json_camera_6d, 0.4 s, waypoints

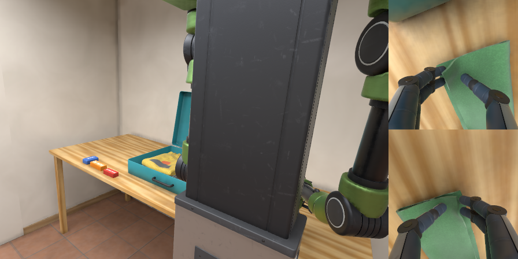R 422 420 964, -9 98 20, -70 8 -71, 22, tips 0 -20 145, 12 18 146, -12 19 147. L 234 379 1093, -9 97 20, 84 -4 54, 25, tips 0 22 146, 12 -20 146, -12 -20 147. Base. Camera 636, 6 -97 -23
{"right": {"position": [0.422, 0.420, 0.964], "rotation": [0.709, 0.204, -0.675, -0.700, 0.085, -0.709], "gripper": 0.022, "thumb": [0.000, -0.020, 0.145], "index": [0.012, 0.018, 0.146], "middle": [-0.012, 0.019, 0.147]}, "left": {"position": [0.234, 0.379, 1.093], "rotation": [-0.535, -0.219, 0.816, 0.840, -0.039, 0.541], "gripper": 0.025, "thumb": [0.000, 0.022, 0.146], "index": [0.012, -0.020, 0.146], "middle": [-0.012, -0.020, 0.147]}, "base": [0.000, 0.000, 0.000]}

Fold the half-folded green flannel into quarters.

{"right": {"position": [0.417, 0.423, 0.956], "rotation": [0.708, 0.204, -0.676, -0.700, 0.084, -0.709], "gripper": 0.035, "thumb": [0.000, -0.027, 0.145], "index": [0.012, 0.025, 0.147], "middle": [-0.012, 0.026, 0.147]}, "left": {"position": [0.228, 0.382, 1.085], "rotation": [-0.535, -0.218, 0.816, 0.840, -0.040, 0.540], "gripper": 0.036, "thumb": [0.000, 0.027, 0.146], "index": [0.012, -0.026, 0.147], "middle": [-0.012, -0.026, 0.147]}, "base": [0.000, 0.000, 0.000]}
